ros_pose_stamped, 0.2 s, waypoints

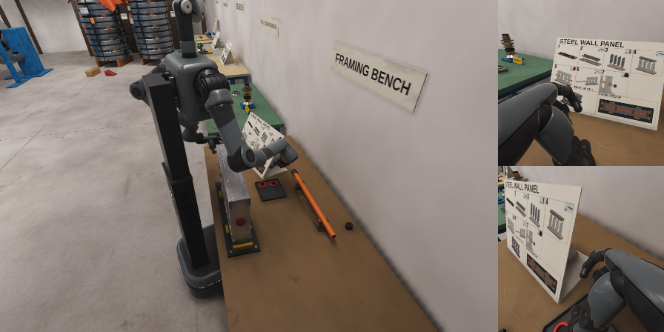R 405 -142 144, -42 50 -76, 88 42 -21, 28, tips 17 16 108, 27 77 109, 6 44 75, -13 40 66. L 196 158 154, 40 -49 -77, -83 -54 -9, 29, tips 17 -15 108, 27 -77 109, 6 -44 75, -13 -41 67. Base. Camera -252 -1154 984, 36 74 -57, 89 -46 -3
right_pose: {position: {x: 0.4045, y: -0.1418, z: 0.1439}, orientation: {x: -0.532, y: -0.773, z: -0.094, w: 0.334}}
right_gripper: {position: 0.0284}
right_thumb: {thumb_x: 0.0171, thumb_y: 0.0156, thumb_z: 0.1081}
right_index: {index_x: 0.0268, index_y: 0.0774, index_z: 0.1092}
right_middle: {middle_x: 0.0056, middle_y: 0.0435, middle_z: 0.0752}
right_ring: {ring_x: -0.0131, ring_y: 0.0401, ring_z: 0.0664}
left_pose: {position: {x: 0.1962, y: 0.1580, z: 0.1539}, orientation: {x: 0.821, y: -0.462, z: 0.313, w: 0.121}}
left_gripper: {position: 0.0289}
left_thumb: {thumb_x: 0.0170, thumb_y: -0.0151, thumb_z: 0.1077}
left_index: {index_x: 0.0268, index_y: -0.0775, index_z: 0.1086}
left_middle: {middle_x: 0.0056, middle_y: -0.0435, middle_z: 0.0749}
left_ring: {ring_x: -0.0131, ring_y: -0.0406, ring_z: 0.0666}
base: {forward: 0.0000, left: 0.0000, turn_left: 0.000}

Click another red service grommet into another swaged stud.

right_pose: {position: {x: 0.4049, y: -0.1396, z: 0.1147}, orientation: {x: -0.468, y: -0.816, z: -0.087, w: 0.328}}
right_thumb: {thumb_x: 0.0171, thumb_y: 0.0154, thumb_z: 0.1081}
right_index: {index_x: 0.0272, index_y: 0.0771, index_z: 0.1091}
right_middle: {middle_x: 0.0056, middle_y: 0.0435, middle_z: 0.0753}
right_ring: {ring_x: -0.0132, ring_y: 0.0403, ring_z: 0.0662}
left_pose: {position: {x: 0.1961, y: 0.1586, z: 0.1533}, orientation: {x: 0.820, y: -0.464, z: 0.314, w: 0.119}}
left_thumb: {thumb_x: 0.0170, thumb_y: -0.0147, thumb_z: 0.1074}
left_index: {index_x: 0.0261, index_y: -0.0776, index_z: 0.1085}
left_middle: {middle_x: 0.0056, middle_y: -0.0438, middle_z: 0.0742}
left_ring: {ring_x: -0.0133, ring_y: -0.0408, ring_z: 0.0669}
